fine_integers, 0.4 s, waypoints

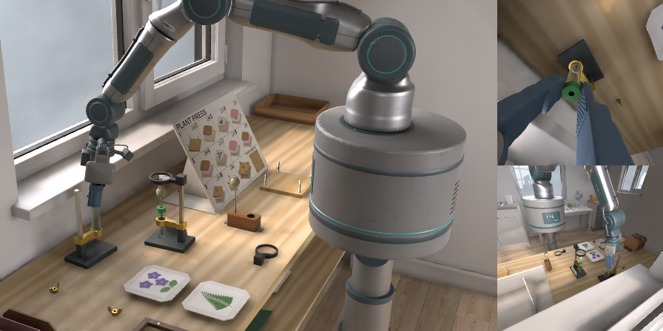R 710 142 156, 13 10 -99, -51 86 2, 24. Camera -107 1435 882, 28 -88 -38, -95 -31 3
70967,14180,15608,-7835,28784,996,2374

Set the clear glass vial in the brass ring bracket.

70924,14177,11689,-7840,28763,984,1989
